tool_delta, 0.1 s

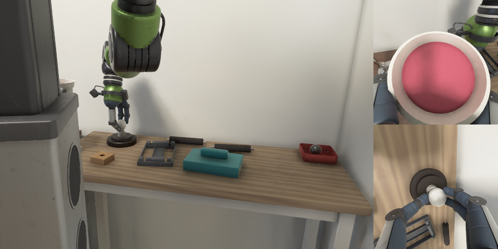R -222 298 980, 7 94 34, 18 -35 92, 26, tips 0 -21 145, 12 23 146, -12 22 147. L -384 196 886, 36 69 63, 87 -1 -50, 81, tips 0 50 145, 12 -46 147, -12 -50 146. Base. Camera 369, 1 29 96, 100 -2 0

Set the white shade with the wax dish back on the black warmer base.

R503499503501477566485t500513496i500489497m500488496 L501500499500500500485t500476498i500517498m500521499 B500500500
